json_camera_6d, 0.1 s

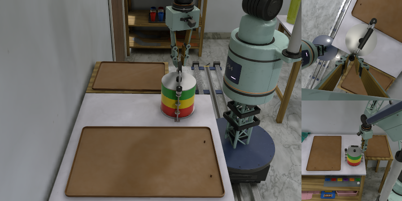R 129 -178 1367, 0 81 59, -95 19 -25, 23. Base. Camera 867, 0 -81 -59
{"arm": {"position": [0.129, -0.178, 1.367], "rotation": [0.315, 0.560, -0.766, -0.949, 0.187, -0.254], "gripper": 0.023}, "base": [0.000, 0.000, 0.000]}

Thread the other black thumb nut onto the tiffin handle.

{"arm": {"position": [0.129, -0.173, 1.371], "rotation": [0.315, 0.559, -0.767, -0.949, 0.186, -0.254], "gripper": 0.012}, "base": [0.000, 0.000, 0.000]}
